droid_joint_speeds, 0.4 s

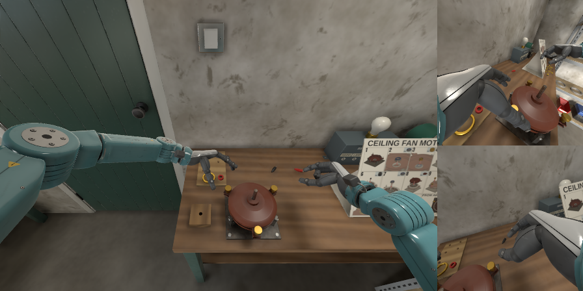R joints -7 37 6 130 31 -55 74, 461 -276 202, 43 63 -65, 82 -57 0, 20, tips 15 22 124, 15 72 125, 6 44 74. L joints 88 19 -125 64 13 38 131, 494 -19 154, -53 -63 -57, -76 65 0, 96, tips 15 12 123, 23 -105 125, 6 -99 126. Torso joints 350. Base. Head 0 43. Camera 137 0 631, 73 0 -68, 0 -100 0

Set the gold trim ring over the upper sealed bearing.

[0.00, 0.00, 0.00, 0.00, 0.00, 0.00, 0.00, 0.79, 0.000, 0.000, 0.000, 0.000, 0.000, 0.000, 0.000, 0.000, 0.000, 0.11, 0.04, -0.01, 0.12, 0.00, -0.04, 0.06, 0.00, 0.000, 0.000, 0.000, 0.000, 0.000, 0.000, 0.000, 0.000, 0.000, 0.000, 0.000, 0.000, 0.000, 0.00, 0.00]
